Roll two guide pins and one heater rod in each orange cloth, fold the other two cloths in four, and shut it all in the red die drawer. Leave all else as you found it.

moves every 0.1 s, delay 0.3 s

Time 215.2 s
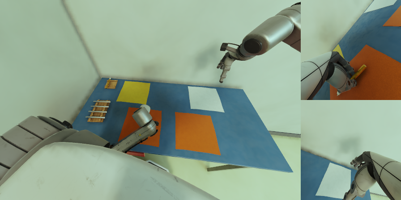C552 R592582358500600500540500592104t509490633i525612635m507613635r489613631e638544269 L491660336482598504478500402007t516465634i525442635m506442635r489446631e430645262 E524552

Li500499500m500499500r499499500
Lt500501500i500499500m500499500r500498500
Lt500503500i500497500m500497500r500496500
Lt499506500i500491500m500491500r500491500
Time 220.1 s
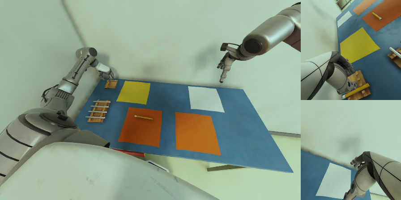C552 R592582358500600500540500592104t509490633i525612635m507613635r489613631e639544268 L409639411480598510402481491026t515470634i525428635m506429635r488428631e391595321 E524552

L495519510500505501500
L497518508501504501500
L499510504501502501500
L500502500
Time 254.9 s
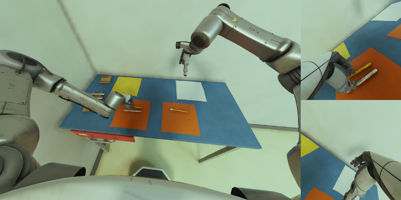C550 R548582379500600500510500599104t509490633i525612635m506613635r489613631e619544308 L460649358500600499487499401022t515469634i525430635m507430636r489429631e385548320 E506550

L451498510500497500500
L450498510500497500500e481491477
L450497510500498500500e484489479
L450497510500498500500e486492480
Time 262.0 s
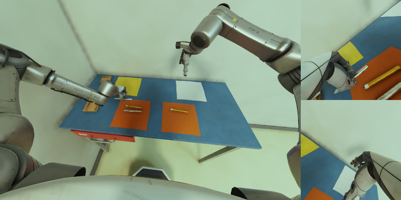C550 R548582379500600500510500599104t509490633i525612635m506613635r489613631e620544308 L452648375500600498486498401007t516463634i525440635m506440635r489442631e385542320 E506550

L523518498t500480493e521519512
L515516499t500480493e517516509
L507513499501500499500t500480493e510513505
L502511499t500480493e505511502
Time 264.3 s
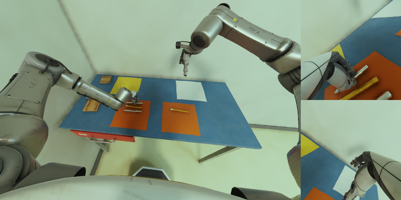C550 R548582379500600500510500599104t509490633i525612635m506613635r489613631e620544308 L470661375500600498484499401007t516463634i525440636m507440636r488442631e399554329 E506550

L500500498t500502500i500496500m500496500r500496500
Lt499505500i500493500m500492500r500490500
Lm500493499r500490501
Lt500502500i500495500
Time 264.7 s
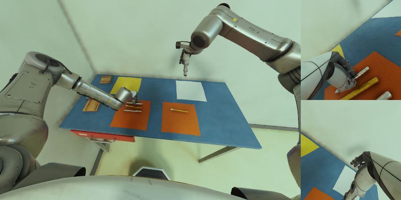C550 R548582379500600500510500599104t509490633i525612635m506613635r489613631e620544308 L470661375500600498484499401009t516464634i525438636m507439636r488441631e399554329 E506550

Li500498500
hold
hold
hold
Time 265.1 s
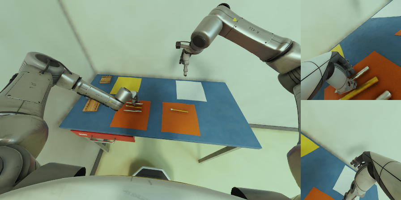C550 R548582379500600500510500599104t509490633i525612635m506613635r489613631e620544308 L470661375500600498484499401021t515469634i525432636m507431635r488431631e399554329 E506550

L500493499
L500487499
L500484499
L500486499
L500491499
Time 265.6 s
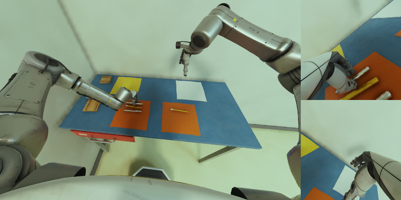C550 R548582379500600500510500599104t509490633i525612635m506613635r489613631e620544308 L470659375500600499484499401021t515468634i525431636m507431635r488431632e399554329 E506550

hold
hold
hold
L500499497t499503500i500496500m500497500r500496500
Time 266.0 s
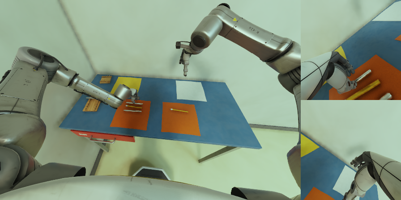C550 R548582379500600500510500599104t509490633i525612635m506613635r489613631e620544308 L470655375500600499484499401021t515468634i525431636m507431635r488431632e398550328 E506550

L500499496t499507500i500493500m500493500r500493500
L500499496t498510500i500490500m500490500r500490500
L500499495t498511500i500489500m500489500r500489500
L499499495t498511500i500489500m500489500r500489500
L499499495500499500500t498511500i500489500m500489500r500489500
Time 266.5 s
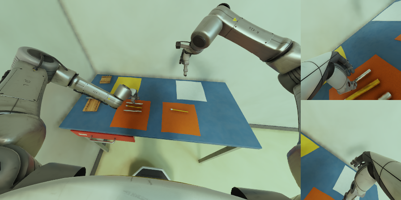C550 R548582379500600500510500599104t509490633i525612635m506613635r489613631e620544308 L470655375500600498484499401027t515471634i525428636m507428635r488427632e397550328 E506550

L500499496t498511500i500489500m500489500r500489500
L500498496t498511500i500489500m500489500r500488500
L500498495t498511499i500489499m500489500r500488500
L500499495t498511499i500489499m500489500r500489500
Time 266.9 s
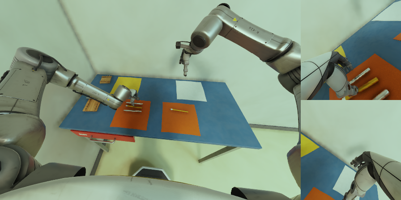C550 R548582379500600500510500599104t509490633i525612635m506613635r489613631e620544308 L469655373500600498484499401054t513484634i525414636m507414635r488414632e397550328 E506550

L500499495t498511499i500489500m500488500r500489500
L499499496t498511500i500492501m500489500r500490500e505497503
L499499496500499500500i500494500e505497503
L500499496i500497500e502499501
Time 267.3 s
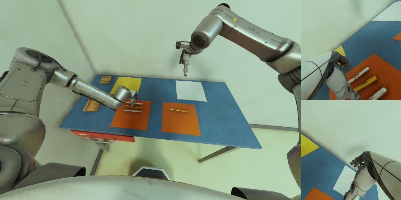C550 R548582379500600500510500599104t509490633i525612635m506613635r489613631e620544308 L469654372500600499485499401081t511497634i525400635m507400635r488399632e396550328 E506550

L500499495e500503500
L499498495i500499500
L499499495
L500499496
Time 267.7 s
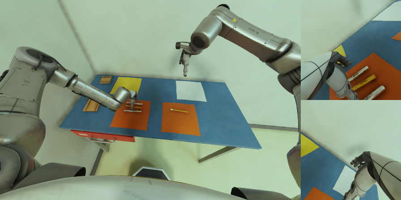C550 R548583379500600500510500599104t509490633i525612635m506613635r489613631e620545308 L469655370500600498485498401102t509508634i525391635m507390635r488389632e397550328 E506550

L500499496500499500500
L500498495
L500498495
L500499496
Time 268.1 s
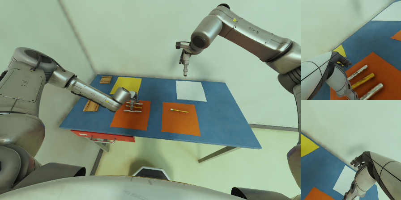C550 R548582379500600500510500599104t509490633i525612635m506613635r489613631e620544308 L469655369500600498486499401103t509508634i525390635m507390635r488389632e396550327 E506550

L499499496
L499499496
L499499495
L500499495500499500500
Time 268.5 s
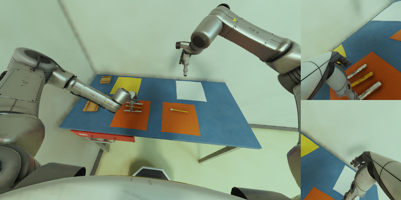C550 R548582379500600500510500599104t509490633i525612635m506613635r489613631e620544308 L469654367500600498486499401103t509508634i525390635m507390635r488389632e395550327 E506550

hold
hold
hold
L499505499
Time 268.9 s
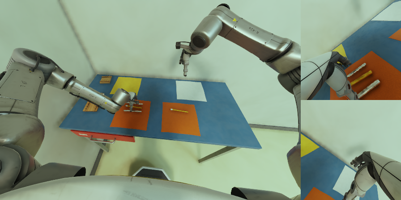C550 R548582379500600500510500599104t509490633i525612635m506613635r489613631e620544308 L469654366501600498487499401103t509508634i525390635m507390635r488389632e395550327 E506550

L498511498
L499512498
L500509499500499500500
L500508499e506505503
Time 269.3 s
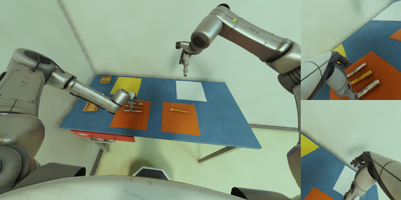C550 R548582379500600500510500599104t509490633i525612635m506613635r489613631e619544308 L468655366500600498487498401103t509508634i525390635m507390635r488389632e395551327 E506550

L500507498
hold
hold
hold
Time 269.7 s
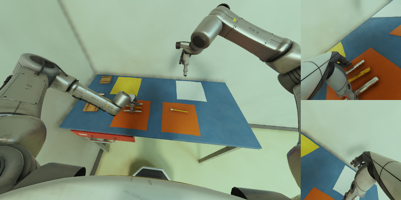C550 R548582379500600500510500599104t509490633i525612635m506613635r489613631e620544308 L468660365500600498488498401103t509508634i525390635m507390635r488389632e396555327 E506550

Lt500498500i500501500m499500500r500502499
Lt500494501i500504501m499502500r500504499
L500499498t500499500i500501500r501500500
Lt500497500i500504500m500505500r500501500
L500499498t501497499m500505500r500504500
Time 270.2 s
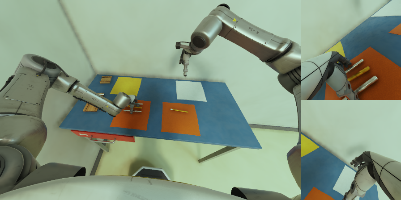C550 R548582379500600500510500599104t509490633i525612635m506613635r489613631e620545308 L468661365500600498488498401102t509508634i525390635m507390635r488390632e396555327 E506550

L500499498i500504500m500505500r500505500
L500499497t501496500i500504500m500504500r500505500
Lt500496501i500502500r500505500
L500499498t500489501i500506500m500504500
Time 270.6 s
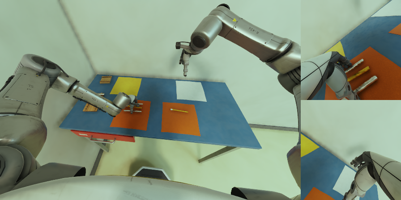C550 R548582379500600500510500599104t509490633i525612635m506613635r489613631e620545308 L468661365500600498488498401091t510502634i525395636m506395635r488394631e396555327 E506550

L500499498t500486501i500506501m500504500r500505500
L500499497t500483500i499509501m500506500
Lt500490500i500505501m500503500
L500500498t499493499i500506499m500505500r500502500
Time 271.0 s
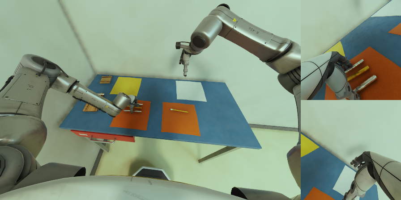C550 R548582379500600500510500599104t509490633i525612635m506613635r489613631e620545308 L468661364500600498488498401083t511497634i525398636m506398635r489399631e396556327 E506550

Lt499506499i501495499m500501500r500502500
Lt499504499r500503500
L500499498t498510499i500499499m500501500r500502500
Lt499506500r500501500
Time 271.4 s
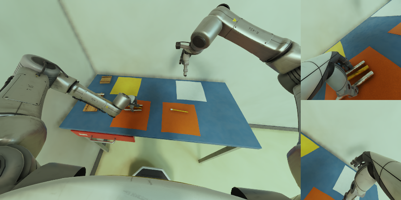C550 R548582379500600500510500599104t509490633i525612635m506613635r489613631e620545308 L468661364500600498488498401062t513483635i525406637m506403635r489402631e395556327 E506550

Lt500502500i500499500r500502500
Li500500501m500502500
L500499498t501497500i500504500m500504500r500504500
Lt500497500i500504500
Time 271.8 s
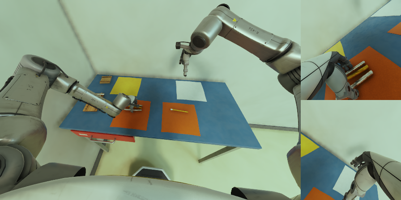C550 R548582379500600500510500599104t509490633i525612635m506613635r489613631e620544308 L468661364500600498488498401070t512491634i525405635m506405635r489405631e395556327 E506550

L500499498t501496500i500503499m501500500r500504500
L500499498i500504500r500503500
L500499497t501496500i500505500r500504500
Lt501496500i500506500r500504500
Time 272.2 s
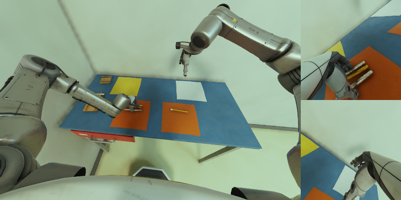C550 R548582379500600500510500599104t509490633i525612635m506613635r489613631e620545308 L468661363500600498488498401065t512489634i525407636m506409635r489409631e395556327 E506550

Lt500498500i500501500m500501500
L499500498t500493500i500503500m499504500r500502500
L499500497t500494500i500503500r500502500
L500499497t500494500m500504500r500501500
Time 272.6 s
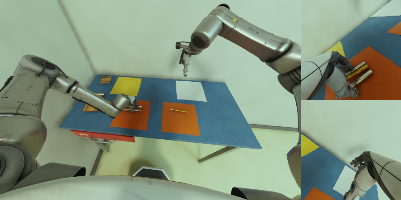C550 R548582379500600500510500599104t509490633i525612635m506613635r489613631e620545308 L468661363500600498488498401060t513485634i525412635m507407635r489413631e395556326 E506550

Lt500495500i500504500m500504500r500501500
L500499498t500496500i500504500m500504500r500501500
Lt500496500i500505500m500504500
L500500498t500496499i500505499m500504499
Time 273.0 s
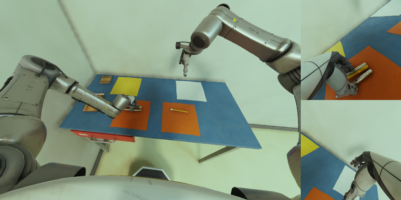C550 R548582379500600500510500599104t509490633i525612635m506613635r489613631e620545308 L468661362500600498488498401050t514479634i525415635m506411635r489415631e395556326 E506550

Lt500496499i500505499m500504499r500501500
Lt500496499m500503500
Lt500497499i500503500m500502500
Lt500497500m500502500r500501500
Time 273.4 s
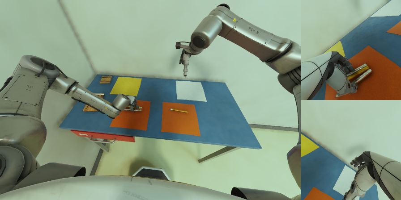C550 R548582379500600500510500599104t509490633i525612635m506613635r489613631e620545308 L468661362500600498488498401040t515474634i525420635m506416635r489416631e395556326 E506550

Lt500498500i500502500
Lt499498500i500502500
Lt499507501i500499501m500502501r500504500
Lt498509501
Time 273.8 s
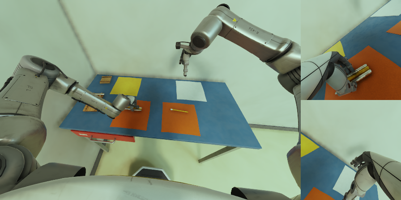C550 R548582379500600500510500599104t509490633i525612635m506613635r489613631e620545308 L468661362500600498488498401034t515471633i525422635m506419635r489416631e395556326 E506550

hold
Lt500502500
Lt500499500
hold
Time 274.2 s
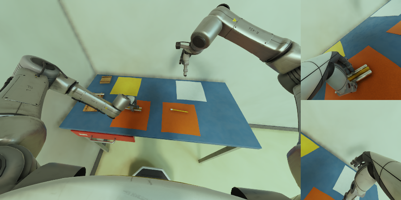C550 R548582379500600500510500599104t509490633i525612635m506613635r489613631e620545308 L468661362500600498488498401038t514475634i525422636m506421635r489420631e395556326 E506550

hold
hold
hold
hold
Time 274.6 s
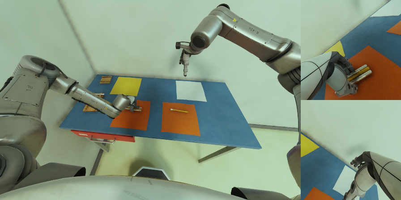C550 R548582379500600500510500599104t509490633i525612635m506613635r489613631e620545308 L468661362500600498488498401040t514477634i525421636m506421636r489421631e395556326 E506550

hold
L500499499500499500500
L500499499500497500500
L500499498500497500500
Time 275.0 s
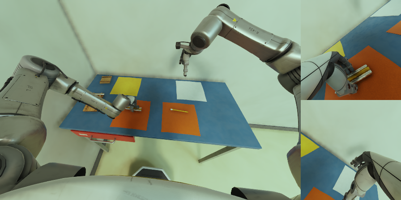C550 R548582379500600500510500599104t509490633i525612635m506613635r489613631e620545308 L468661362500600498488498401040t514477634i525421636m506421636r489421631e395556326 E506550

L500499499500497500500
L500499499
hold
hold
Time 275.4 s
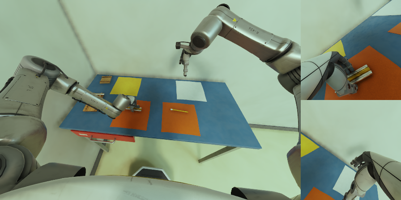C550 R548582379500600500510500599104t509490633i525612635m506613635r489613631e620545308 L468661362500600498491498400040t514477634i525421636m506421636r489421631e395557326 E506550

hold
Lt500502500i500499500m500499500r500499500
Lt499505500i500495500m500495500r500495500
Lt499506500i500494500m500494500r500494500
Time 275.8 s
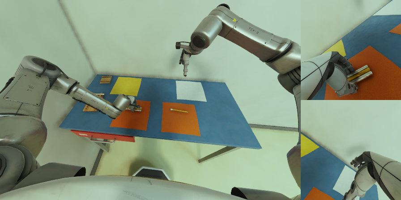C550 R548582379500600500510500599104t509490633i525612635m506613635r489613631e620545308 L468661362500600498493498400040t514477634i525421636m506421636r489421631e395557326 E506550

hold
hold
hold
hold
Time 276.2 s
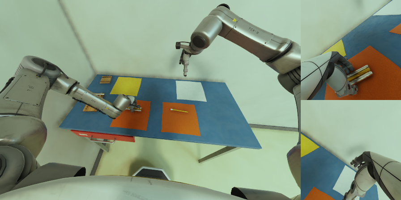C550 R548582379500600500510500599104t509490633i525612635m506613635r489613631e620545308 L468661362500600498493498400047t513481634i525417636m506417636r489417631e395557326 E506550

hold
L500492499
L500484499t500499500i500501500m500501500r500501500
L497479499e498484500
L491477501t500497500i500502500m500502500r500502500e493480497
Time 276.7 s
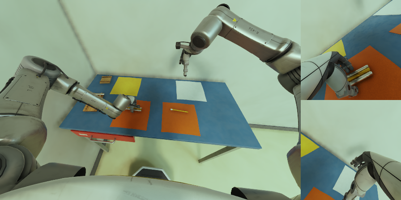C550 R548582379500600500510500599104t509490633i525612635m506613635r489613631e620545308 L468661362500600498493498400052t513483634i525415636m506415636r489415631e395556326 E506550

Re498502501 L475476506t500497500r500503500e481476489
L459477510t501491499i500505499m500503499r500504500e472475480
L451484512500499500500t500498500i500504500m500503500r500502500e471480477
L450492513t500498500i500502500m500502500r500504500e475487478
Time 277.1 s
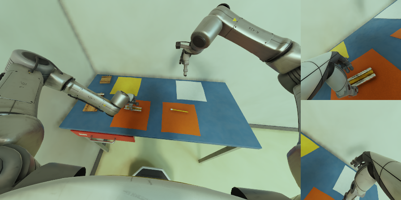C550 R548582379500600500510500599104t509490633i525612635m506613635r489613631e619544308 L466653362500600498493498400049t513482634i525416636m506416636r489416631e393550325 E506550

L450497515t500494499i499505499m500503499e476491478
L449497516500499500500t500499500i500503500m500502500e479492479
L448498516i500501500m500501500r500503500e480494479
L447498516500499501500t500498500i500502500m500501500r500504500e483495481
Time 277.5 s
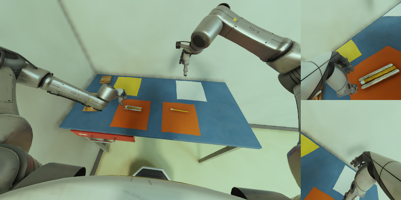C550 R548582379500600500510500599104t509490633i525612635m506613635r489613631e620544308 L447646368501600498494498400041t514477634i525421636m506419635r489419631e380541316 E506550

L448498516t500501500i500501500m500501500r500501500e488496485
L450498515501498500500t500497500i500504500m500504500r500503500e491495488
L453498514t500497500i500504500m500504500r500503500e493499491
L456498513i500504500m500505500r500504500
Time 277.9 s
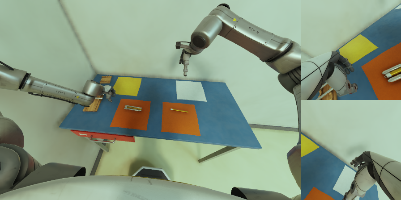C550 R548582379500600500510500599104t509490633i525612635m506613635r489613631e620544308 L425646375500600498495498400037t514475634i525423635m506421635r489424631e371538306 E506550

L461499510500499501500t500497500i500503500m500505500r500503500
L466500508t500501500i501500500m501500500
L470503506t500494499i500504499m500501499
L474507505t500499500i500501500m500501500
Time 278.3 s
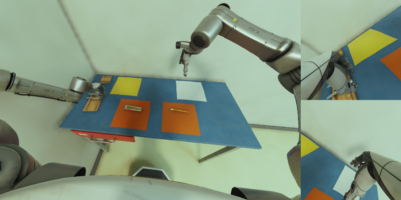C550 R548582379500600500510500599104t509490633i525612635m506613635r489613631e620544308 L404646381501600498496498400029t515472634i525428635m506425635r489427631e367537300 E506550

L478512504t500497500i499502500
L482514503t500492498i499505499m500504500
L489508501t500501500i500499500m500501500
Lt500496500i500502500m500501500
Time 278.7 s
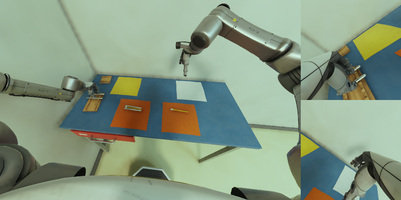C550 R548582379500600500510500599104t509490633i525612635m506613635r489613631e620544308 L390648385500600498497498400023t516468633i525431635m506428635r489429631e365538298 E506550

Lt499505502i501496501m500499501
L502499498
hold
L500505499
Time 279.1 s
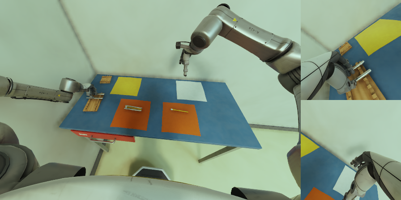C550 R548582379500600500510500599104t509490633i525612635m506613635r489613631e620544308 L385652386500600498497498400019t516466633i524432635m506430635r489429631e365542298 E506550

L500510499
L500511499
L500509499
L502506499
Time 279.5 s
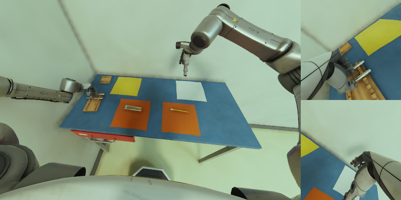C550 R548582379500600500510500599104t509490633i525612635m506613635r489613631e620544308 L385653386500600498497498400024t515469634i525430635m506429636r489429631e365543298 E506550

L501505498
L501502499
hold
hold
